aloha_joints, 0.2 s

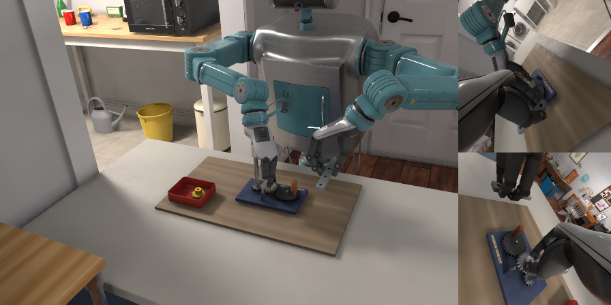R joints 109 0 -94 70 -105 56 -144, 595 124 63, 0 0 -100, 75 66 0, 4, tips 16 33 124, 16 59 125, 6 45 63. L joints 101 61 -76 97 112 -70 -52, 546 257 105, 17 2 -99, -14 99 0, 13, tips 15 -31 124, 20 -58 126, 4 -59 125. Torso joints 187. Base. Camera 1330 564 614, -70 -53 -48, -57 82 -7
[1.767, 1.073, -1.320, 1.694, 1.947, -1.226, -0.900, 0.13, 0.015, -0.031, 0.124, 0.020, -0.058, 0.126, 0.004, -0.059, 0.125, 1.900, -0.008, -1.645, 1.230, -1.829, 0.979, -2.513, 0.05, 0.016, 0.033, 0.124, 0.016, 0.059, 0.125, 0.006, 0.045, 0.063, 0.187, 0.000, 0.000, 0.000]

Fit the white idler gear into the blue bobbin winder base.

[1.767, 1.073, -1.320, 1.695, 1.947, -1.227, -0.900, 0.00, 0.017, -0.049, 0.118, 0.021, -0.046, 0.120, 0.004, -0.053, 0.122, 1.899, -0.008, -1.661, 1.232, -1.829, 0.965, -2.507, 0.00, 0.017, 0.048, 0.119, 0.018, 0.045, 0.120, 0.006, 0.045, 0.062, 0.186, 0.000, 0.000, 0.000]
